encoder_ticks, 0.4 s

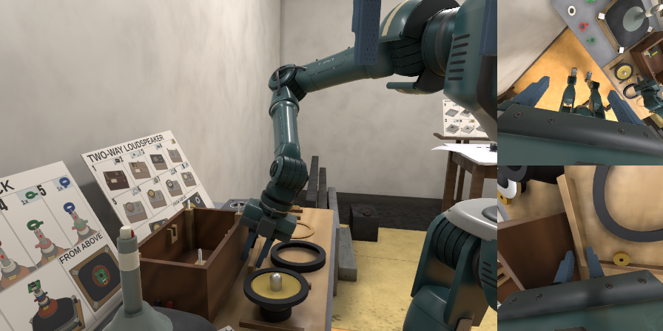R joints 64 65 -112 118 -150 62 20, 361 -322 44, 31 -18 -93, -79 49 -36, 24. L joints 111 34 -84 104 -68 103 -107, 401 114 444, 0 0 -100, 0 -100 0, 110. Torso joints 487. Base. Camera 630 328 417, -36 -90 -23, -93 38 -1
2779,2785,769,3386,344,2754,2274,24,3313,2437,1091,3231,1271,3214,833,110,487,0,0,2048

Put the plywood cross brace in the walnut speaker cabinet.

2774,2781,768,3378,339,2748,2276,24,3313,2437,1091,3231,1271,3214,833,110,487,0,0,2048
